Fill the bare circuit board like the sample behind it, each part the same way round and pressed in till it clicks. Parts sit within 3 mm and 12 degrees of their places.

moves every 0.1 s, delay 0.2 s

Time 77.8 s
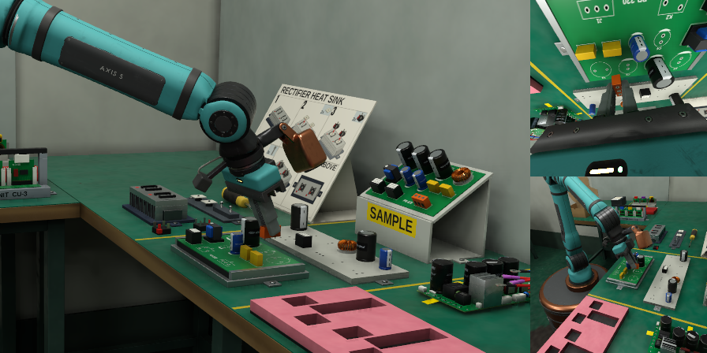C510 R506592626533590527436500577013

R473499482500446500500
R474499483500448501500
R476500484500452501500
R479503485500456501500
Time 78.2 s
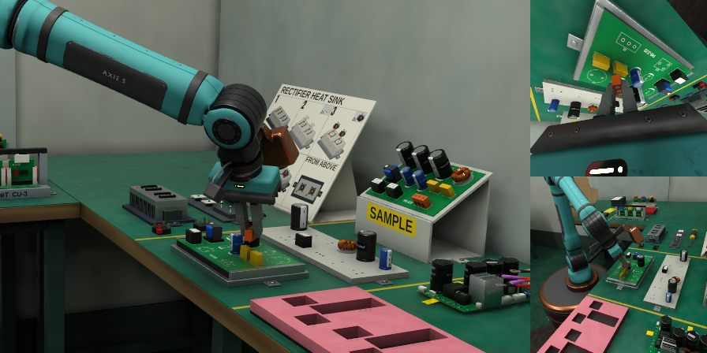C510 R497591620511590542403501524013

R481506487500461501500
R483509489499467501500
R486512491499474501500
R490511494499482501500
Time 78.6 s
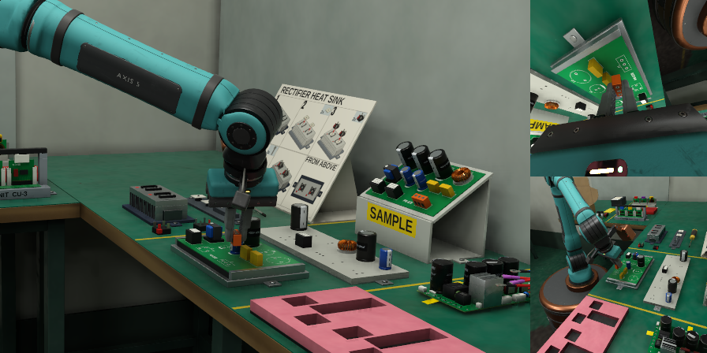C510 R490593615489590542404501473013

R494510496499489501500
R496507498
hold
hold
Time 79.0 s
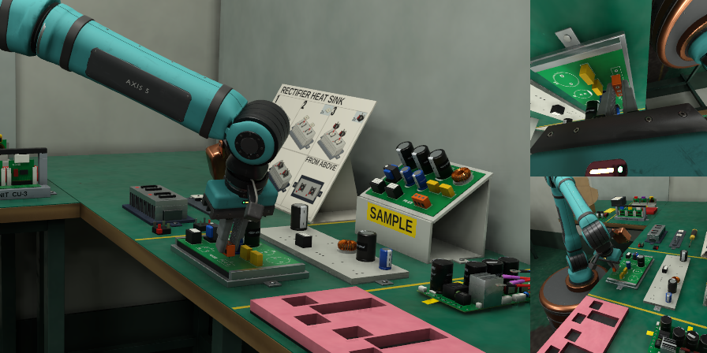C510 R487597613480590538411500454013

R499499500
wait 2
R499501500
R499503500
R499504500
